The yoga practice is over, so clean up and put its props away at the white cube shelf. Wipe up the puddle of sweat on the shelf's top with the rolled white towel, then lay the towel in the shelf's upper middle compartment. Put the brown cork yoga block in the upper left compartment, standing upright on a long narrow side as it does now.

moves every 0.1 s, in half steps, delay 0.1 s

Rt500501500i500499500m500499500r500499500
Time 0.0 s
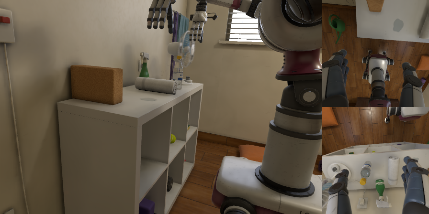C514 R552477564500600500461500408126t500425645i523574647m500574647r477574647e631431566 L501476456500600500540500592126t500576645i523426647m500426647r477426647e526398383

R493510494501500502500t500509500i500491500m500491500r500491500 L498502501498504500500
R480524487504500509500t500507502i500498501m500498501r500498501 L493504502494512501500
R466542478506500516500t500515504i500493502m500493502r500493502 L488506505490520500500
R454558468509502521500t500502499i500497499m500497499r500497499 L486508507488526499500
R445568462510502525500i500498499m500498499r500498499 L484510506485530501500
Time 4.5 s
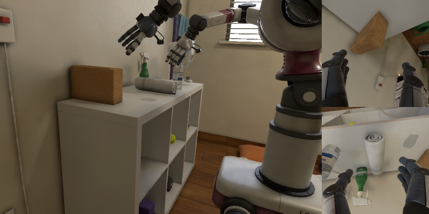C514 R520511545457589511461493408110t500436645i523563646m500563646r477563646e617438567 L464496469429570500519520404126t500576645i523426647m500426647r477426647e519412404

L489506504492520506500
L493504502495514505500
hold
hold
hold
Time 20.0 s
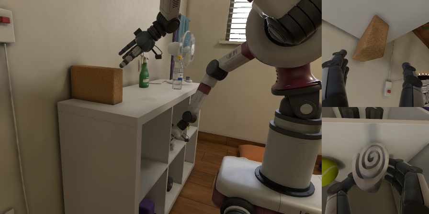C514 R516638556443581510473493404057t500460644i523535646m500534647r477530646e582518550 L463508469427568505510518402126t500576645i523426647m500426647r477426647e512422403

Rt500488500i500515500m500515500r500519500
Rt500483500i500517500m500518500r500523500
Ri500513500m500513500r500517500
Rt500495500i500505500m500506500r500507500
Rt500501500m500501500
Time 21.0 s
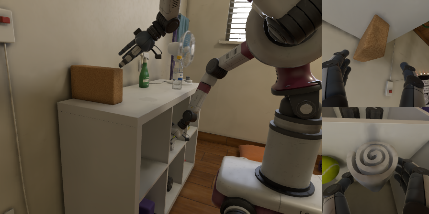C514 R518633555442581510473493404104t500439645i523560647m500560647r477560647e581513553 L461507470428568509502515401117t500568647i523433648m500433648r477433648e512421402

R537460490t500496500 L477488511491532502500t500499499i500504499m500504499r500504499
R553474484498500500500 L477490511493536502500t500500498i500502499m500502499r500502499
R565486477 L477492509493534502500t500499498i500503499m500503499r500503499
R579498470496500499500 L483496504495528503500t500497499i500502500m500502500r500502500
R588508466 L487498503497520503500
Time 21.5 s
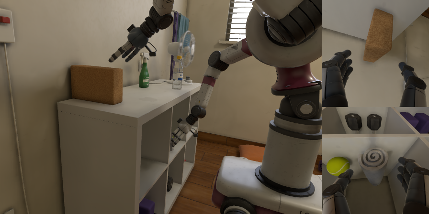C514 R532628551443582509473492404107t500436645i523562647m500561647r477561647e587505560 L456505473430568523477509403112t500567645i523437647m500437647r477437647e510421395

R595512465498498500500 Lt500488502i500506501m500506501r500506501
R588510468 Lt500498500i500501500m500501500r500501500
R568506475 L500500502500500500500t500492502i500504501m500504501r500504501
R545500482 Lt500503499i500498499m500498499r500498499
R523500491 L500500500t500503499
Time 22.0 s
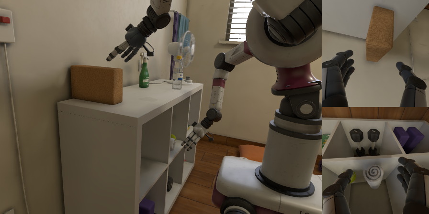C514 R551630543443582508473491404107t500436645i523562647m500561647r477561647e596507563 L455505473431567526472508404101t500560646i523440647m500440647r477440647e510421394

Le497502495
R500500500
R500500500500500498500
hold
hold
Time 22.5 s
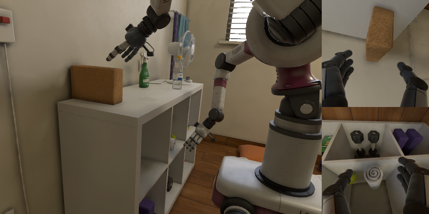C514 R552630543444582508473491404107t500436645i523562647m500561647r477561647e596507563 L456505473431567526473508404108t500563645i523438646m500438646r477438646e510421393

L498502501
L489516504496506501500
L480534507493510502500
L471552510490514506500
L469560511490514506500
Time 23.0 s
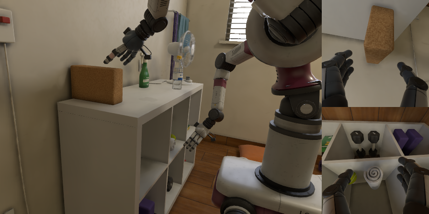C514 R552630543444582508473492404107t500436645i523562647m500561647r477561647e596507563 L451513475431567527465502406108t500563645i523438646m500438646r477438646e507425396

L471560510493510504500
L475556509t500495500i500505500m500505500r500505500e476546515
L482544506t500494500i500506500m500506500r500506500
L486532505i500506500m500506500r500506500
Li500505500m500505500r500505500
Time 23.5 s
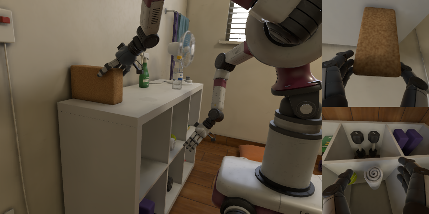C514 R552630543444582508473492404107t500436645i523562647m500561647r477561647e596507563 L446525476431567528463500407097t500559645i523444646m500444646r477444646e502435400

L500506500
R500500500 Lt500498500
Lt500501500
Lt500497501i500502501m500503501r500503501
Lt500494500i500508500m500508500r500508500
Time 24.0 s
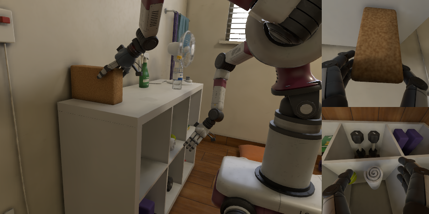C514 R552630543444582508473492404107t500436645i523562647m500561647r477561647e596507563 L446525476431567528463500407094t500558645i523446646m500446646r477446646e502436401

Lt500487500i500513500m500513500r500513500
Lm500512500r500512500
Lt500491500i500512500m500512500r500512500
Lt500494499i500511500m500506500r500506500
Lt500494500i500505500
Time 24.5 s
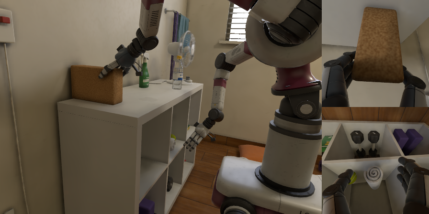C514 R552630543444582508473491404107t500436645i523562647m500561647r477561647e596507563 L446525476431567528462500407073t500549645i523459647m500459647r477459647e502436401

Lt500479498i500509499m500510499r500510499
Lt500468495i500514498m500516498r500516498
L505490497i500515498
L514472495t500466493i500520497m500521497r500521497
L520456494
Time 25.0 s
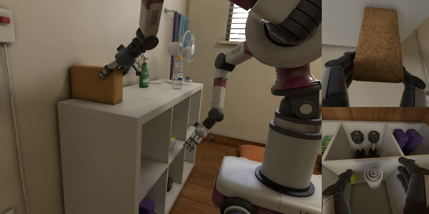C514 R552630543444582508473492404107t500436645i523562647m500561647r477561647e596507563 L447523476431567528462500407070t500547645i523459647m500459647r477459647e503434400

L522454493
L516464494
L507480498
hold
hold
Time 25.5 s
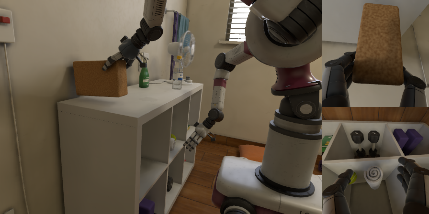C514 R552630543444582508473492404107t500436645i523562647m500561647r477561647e596507563 L450516475432568528463500407070t500547645i523460646m500460647r477460647e506428398

hold
L520484493498508501500
L543472484494518499500
L568456475493526496500
L583452472493532494500e530446435
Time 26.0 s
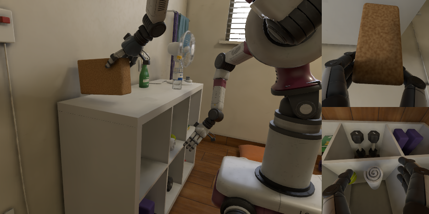C514 R552630543443582508473492404107t500436645i523562647m500561647r477561647e596507563 L458512472436570532453498412070t500547645i523460646m500460647r477460647e509422392

L591454470496536493500e528454425
L593458471498538491500e527462420
L593466471500538490500e510488406
L595470473500538490500e490520397
L592478475503538488500e476546394
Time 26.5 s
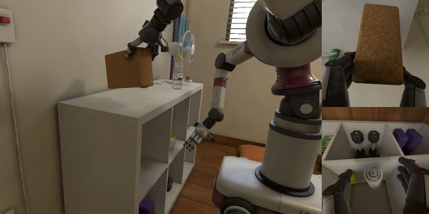C514 R552630543444582508473491404107t500436645i523562647m500561647r477561647e596507563 L482503465456576548427501432070t500547645i523460646m500460647r477460647e513416370

L590484476505538489500e476554402
L590492478507536487500e486546421
L590498478508536485500e496534437
L588508478506536483500
L587518480507536481500
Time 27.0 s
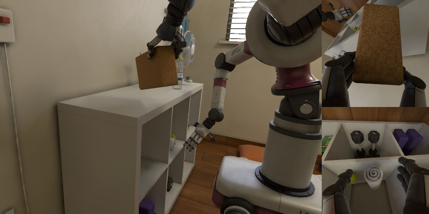C514 R552630543443582508473492404107t500436645i523562647m500561647r477561647e596507563 L505502460483577561410513459070t500547645i523460646m500460647r477460647e510426351

L585534481507534479500
L582548483507534479500
L576564483505532479500e467564490
L569580486503528478500
L557592487503520478500
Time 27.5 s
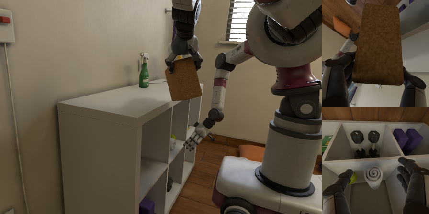C514 R552630543444582508473492404107t500436645i523562647m500561647r477561647e596507563 L526516455515576564406531486070t500547645i523460646m500460647r477460647e504438348

L545600490502516482500
L531604491502510484500e464574529
L520608493499506485500e466580529
L510608494498502489500e471584526
L505602495500502492500e478582522
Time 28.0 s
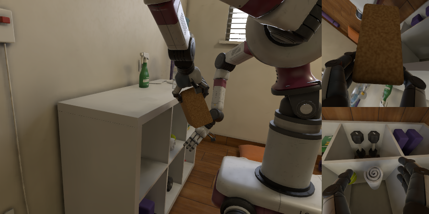C514 R552630543444582508473492404107t500436645i523562647m500561647r477561647e596507563 L534547454531573561410544493070t500548645i523460646m500460647r477460647e494457356

L501582496499500494500
L497558497
L499528498
hold
hold
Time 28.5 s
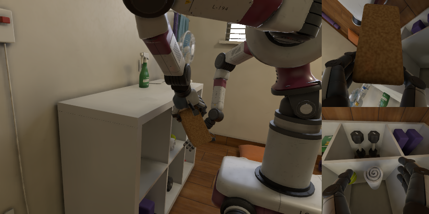C514 R552630543444582508473492404107t500436645i523562647m500561647r477561647e596507563 L533558453532573560411545493070t500548645i523460646m500460647r477460647e492468358

hold
L500498500502498499500
hold
L500496500502500499500
hold
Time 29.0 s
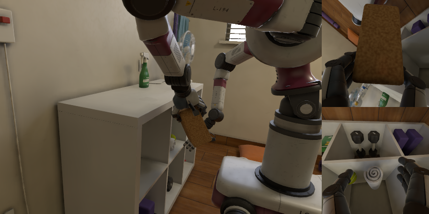C514 R552630543444582508473492404107t500436645i523562647m500561647r477561647e596507563 L533558453532573561411546492070t500548645i523460646m500460647r477460647e492468358

L502496500502500499500
L502498499
L498506501506500499500
L490522506516500502500
L479540509525498506500
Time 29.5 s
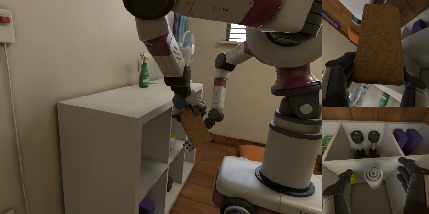C514 R552630543444582508473491404107t500436645i523562647m500561647r477561647e596507563 L532560454532570563411546494070t500548645i523460646m500460647r477460647e492471357

L469556509530496511500
L461564509533492518500
L456564510531488524500
L451562507526486529500
L449558506522482530500
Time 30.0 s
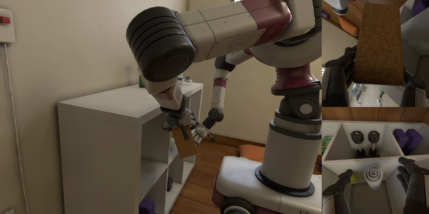C514 R552630543444582508473492404107t500436645i523562647m500561647r477561647e596507563 L522575458517557580405531498070t500548645i523460646m500460647r477460647e503503342

L449554508517480531500e592624458
L446552510513478532500e602622471
L443550513509476533500e606618488
L442550517507474532500e610614506
L439550524501472529500e612610531
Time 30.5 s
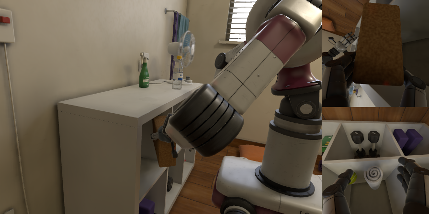C514 R552630543444582508473492404107t500436645i523562647m500561647r477561647e596507563 L508589461487551585402505482070t500548645i523460646m500460647r477460647e526532338

L434552534498470524500e616610558
L432556545494468517500e611602588
L433560556492468506500e596586615
L438558561493472496500e566560627
L448556564495478488500e530536622
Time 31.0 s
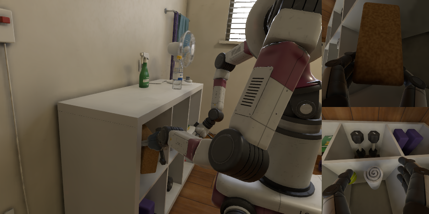C514 R552630543444582508473492404107t500436645i523562647m500561647r477561647e596507563 L489607475461556573410494457070t500548645i523460646m500460647r477460647e548554361

L459554558495482486500e504516604
L470550546499488487500e491502582
L482540531500492492500e488496557
L491530519501496496500e492496535
L498518510502498499500e495500519
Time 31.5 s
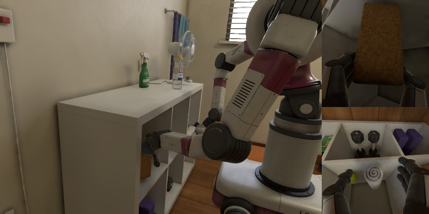C514 R552630543444582508473492404107t500436645i523562647m500561647r477561647e596507563 L483618483460561569413500450070t500548645i523460646m500460647r477460647e546555380

Le499502506
hold
hold
L498502500500500502500t500474497i500514499m500515498r500515497
Lt500491500i500505500m500505500r500505500
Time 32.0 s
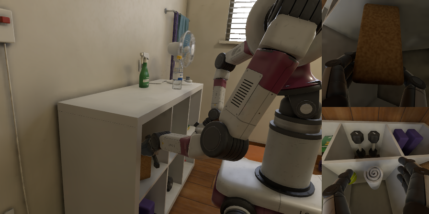C514 R552630543444582508473492404107t500436645i523562647m500561647r477561647e596507563 L483619484460561569414500450070t500548645i523460646m500460647r477460647e546555381

Lt500501500i500499500m500499500r500499500
Lt500502500i500498500m500498500r500498500
Lt500503500i500497500m500497500r500497500
Lt500504500i500496500m500496500r500496500
Lt500508500i500490500m500490500r500490500
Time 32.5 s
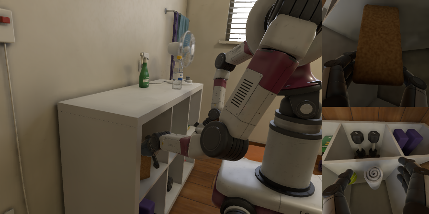C514 R552630543444582508473491404107t500436645i523562647m500561647r477561647e596507563 L483620483460561569414500450077t500551645i523457646m500457647r477457647e546555381

Lt500507500r500491499
Lt500503500
Lt500498500
L502496499t500499500i500497500m500497500r500497500
L509486488t500508500i500490500m500490500r500490500
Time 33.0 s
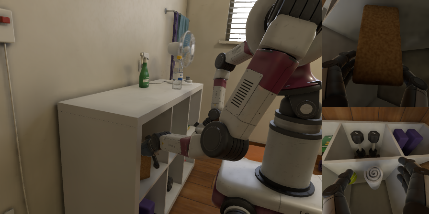C514 R552630543444582508473491404107t500436645i523562647m500561647r477561647e596507563 L483619483460561569414500450090t500555645i523447647m500447647r477447647e546555381

L517478471500502498500i500490500
L532486450503502497500t500508500
L546498435506504493500
L561516424508506494500
L567526419508506494500
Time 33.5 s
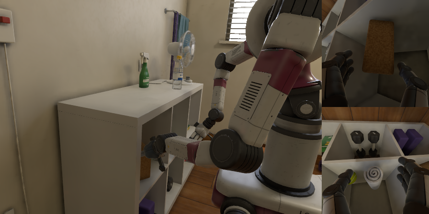C514 R552630543444582508473491404107t500436645i523562647m500561647r477561647e596507563 L492617470464560571412505452106t500563645i523439647m500439647r477439647e550555363

L575532419505506495500
L575526425503506497500
L565514444
L548504462498502501500
L527500482
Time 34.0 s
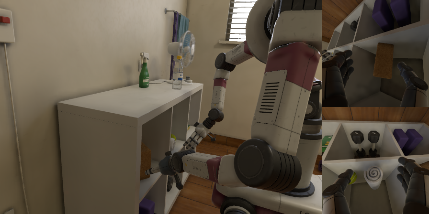C514 R552630543444582508473491404107t500436645i523562647m500561647r477561647e596507563 L510622453468560573411507455107t500564645i523438647m500439647r477439647e560553347

hold
L500500500
hold
hold
hold
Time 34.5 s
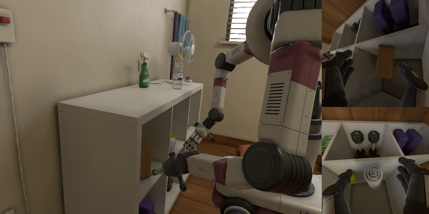C514 R552630543444582508473492404107t500436645i523562647m500561647r477561647e596507563 L511622453468560573411507455107t500564645i523438647m500439647r477439647e561553346

hold
hold
hold
hold
hold
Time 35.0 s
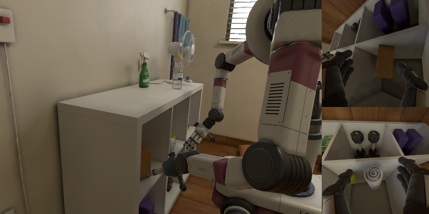C514 R552630543444582508473492404107t500436645i523562647m500561647r477561647e596507563 L511622453468560573411507455107t500564645i523438647m500439647r477439647e561553346

hold
hold
hold
hold
hold
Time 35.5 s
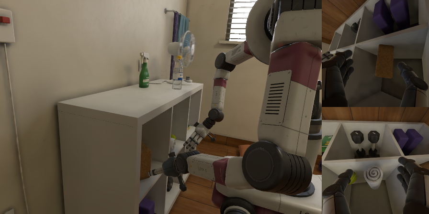C514 R552630543444582508473492404107t500436645i523562647m500561647r477561647e596507563 L511622453468560573411507455107t500564645i523438647m500439647r477439647e561553346

hold
